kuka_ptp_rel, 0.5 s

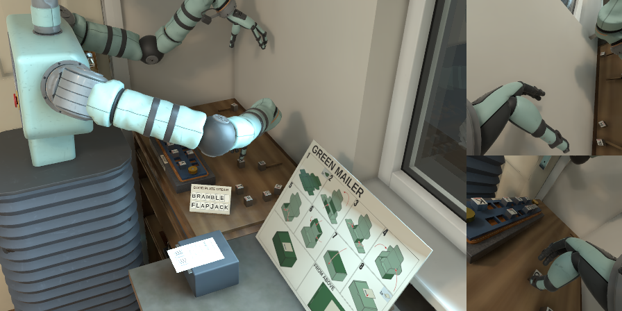R joints 66 42 -72 74 131 -67 -43, 493 -92 70, -11 1 -99, -5 100 1, 30, tips 12 18 104, 20 61 106, 5 61 105. L joints 66 15 -11 90 69 -123 40, 597 75 335, 18 13 -98, -81 58 -7, 81, tips 12 10 103, 20 -89 104, 5 -89 105. Torso joints 276. Base. Camera -42 -1314 933, 33 77 -55, 92 -39 0

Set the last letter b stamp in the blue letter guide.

R: PTP_REL {A1 0.41, A2 -6.48, A3 4.75, A4 -19.73, A5 2.69, A6 -6.52, A7 -13.84}
R: GRIP(31.0)
L: PTP_REL {A1 0.02, A2 -0.01, A3 0.00, A4 0.15, A5 0.09, A6 -0.18, A7 0.16}
